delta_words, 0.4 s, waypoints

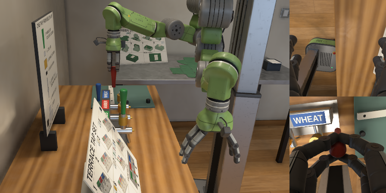R -128 404 1268, 0 100 1, -3 -1 100, 0, tips 20 -5 144, 18 7 145, -18 6 144, -18 -5 145. L 204 460 673, 0 100 0, -100 0 -7, 126, tips 18 74 147, 18 -74 147, -18 -74 147, -18 74 147. Base. Camera 648, 2 39 92, 100 -4 0

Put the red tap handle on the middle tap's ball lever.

R right 14 up 29 near 110 ccw 30t499513493i500477487m500479488r500523487 L right 0 tipaway 0 B500500500
